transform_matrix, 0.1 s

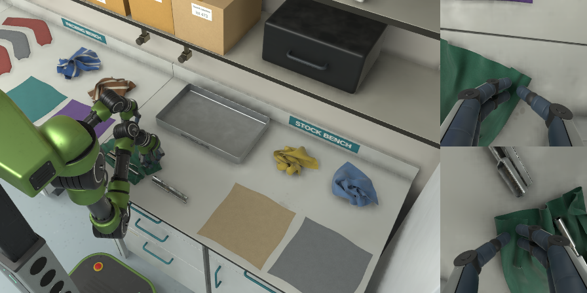R 471 -78 26, 0 0 -100, -83 56 0, 8, tips 0 -13 145, 12 12 147, -12 12 147. L 575 113 27, 0 0 -100, 100 1 0, 8, tips 0 13 146, 12 -12 147, -12 -12 147. Base. Camera -282 -909 1437, 53 35 -77, 54 -84 -1
right matrix: -0.556 -0.831 -0.002 0.471 -0.831 0.556 0.002 -0.078 -0.001 0.003 -1.000 0.026; gripper: 0.008; thumb: 0.000 -0.013 0.145; index: 0.012 0.012 0.147; middle: -0.012 0.012 0.147
left matrix: -0.007 1.000 -0.001 0.575 1.000 0.007 -0.001 0.113 -0.001 -0.001 -1.000 0.027; gripper: 0.008; thumb: 0.000 0.013 0.146; index: 0.012 -0.012 0.147; middle: -0.012 -0.012 0.147
base: 0.000 0.000 0.000

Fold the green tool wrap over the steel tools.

right matrix: -0.558 -0.830 -0.001 0.471 -0.830 0.558 0.002 -0.078 -0.001 0.002 -1.000 0.023; index: 0.012 0.012 0.146; middle: -0.012 0.013 0.146
left matrix: -0.005 1.000 0.002 0.576 1.000 0.005 0.000 0.113 0.000 0.002 -1.000 0.024
